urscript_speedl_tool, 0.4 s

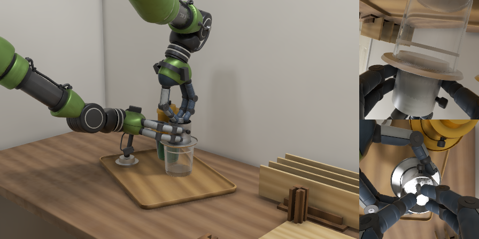R 0 374 1291, 9 99 6, 76 -11 64, 7, tips 0 -11 145, 12 10 146, -12 14 146. L -2 416 1294, 98 19 -5, 2 15 99, 53, tips 0 35 146, 12 -33 146, -12 -37 147. Base. Camera 532, 0 28 96, 100 -1 0

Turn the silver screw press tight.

speedl(in_tool([0.005, 0.002, -0.002, 0.00, -0.22, 2.02]), a=5) # right
rq_move(255) # right
set_thumb([0.000, 0.000, 0.000]) # right
set_index([0.000, 0.000, 0.000]) # right
set_middle([0.000, 0.000, 0.000]) # right
speedl(in_tool([0.000, 0.000, 0.000, 0.00, 0.00, 0.00]), a=5) # left
rq_move(178) # left
set_thumb([0.000, 0.000, 0.000]) # left
set_index([0.000, 0.000, 0.000]) # left
set_middle([0.000, 0.000, 0.000]) # left
set_base([0.000, 0.000, 0.000])
